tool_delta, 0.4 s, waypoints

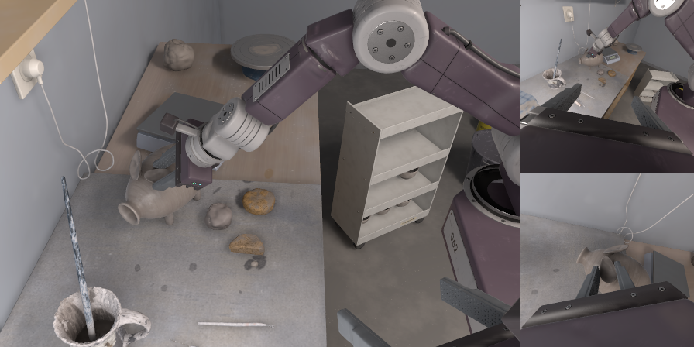R -188 613 692, -62 70 35, -5 -48 88, 33. L 144 418 272, -32 50 81, 94 5 35, 110. Camera 758, 0 66 75, 100 -1 0

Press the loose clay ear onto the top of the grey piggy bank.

R499500501500499499514 L500499501
